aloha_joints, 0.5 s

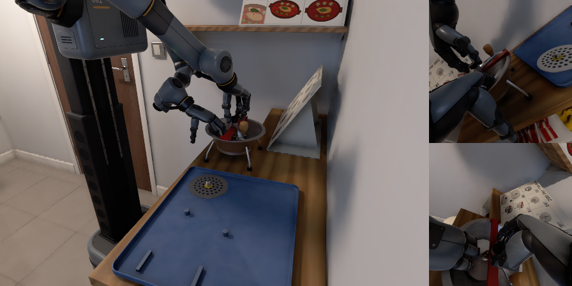R joints 96 31 -113 95 99 -15 0, 531 96 152, -1 -1 -100, 23 97 -1, 36, tips 17 21 124, 26 72 125, 6 73 125, -13 40 66. L joints 11 30 -67 108 -26 -82 92, 443 58 57, 17 4 -98, -95 -26 -17, 96, tips 17 13 122, 29 -105 124, 6 -107 125, -18 -107 121. Torso joints 822. Base. Camera 901 -637 467, -47 76 -45, 85 52 -1
[0.201, 0.527, -1.178, 1.884, -0.447, -1.431, 1.601, 1.00, 0.017, 0.013, 0.122, 0.029, -0.105, 0.124, 0.006, -0.107, 0.125, -0.018, -0.107, 0.121, 1.671, 0.541, -1.967, 1.656, 1.721, -0.260, -0.001, 0.37, 0.017, 0.021, 0.124, 0.026, 0.072, 0.125, 0.006, 0.073, 0.125, -0.013, 0.040, 0.066, 0.822, 0.000, 0.000, 0.000]

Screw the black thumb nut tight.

[0.199, 0.526, -1.170, 1.875, -0.410, -1.423, 1.591, 0.91, 0.017, 0.013, 0.122, 0.029, -0.107, 0.124, 0.006, -0.096, 0.126, -0.018, -0.107, 0.121, 1.353, 0.510, -1.502, 1.426, 1.930, -0.786, -0.793, 0.37, 0.017, 0.020, 0.124, 0.026, 0.073, 0.125, 0.006, 0.073, 0.125, -0.013, 0.041, 0.066, 0.822, 0.000, 0.000, 0.000]
